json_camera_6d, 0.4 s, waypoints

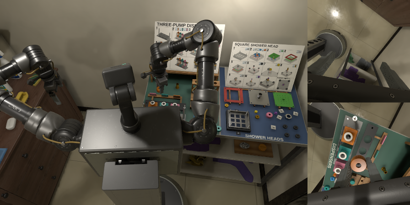R 35 -79 1279, 5 59 81, -42 -72 55, 35. L -493 -47 1170, 5 59 81, -17 -79 59, 110. Base. Camera 2057, -6 -59 -81
{"right": {"position": [0.035, -0.079, 1.279], "rotation": [-0.908, 0.364, -0.208, -0.416, -0.724, 0.550], "gripper": 0.035}, "left": {"position": [-0.493, -0.047, 1.170], "rotation": [-0.984, 0.169, -0.057, -0.170, -0.793, 0.585], "gripper": 0.110}, "base": [0.000, 0.000, 0.000]}

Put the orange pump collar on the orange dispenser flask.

{"right": {"position": [-0.004, -0.044, 1.267], "rotation": [-0.453, 0.734, -0.505, -0.890, -0.340, 0.304], "gripper": 0.032}, "left": {"position": [-0.493, -0.047, 1.170], "rotation": [-0.984, 0.169, -0.057, -0.170, -0.793, 0.585], "gripper": 0.110}, "base": [0.000, 0.000, 0.000]}
